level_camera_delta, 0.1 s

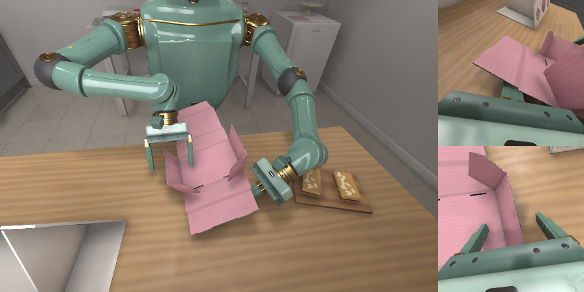R -117 463 425, 11 87 -49, -97 0 -22, 101. L 75 465 303, -78 52 -35, -41 0 91, 0. Base. Camera 491, 3 67 74, 100 -5 0

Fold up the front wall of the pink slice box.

R500513499500500500500 L500500500500500500501 B500500500
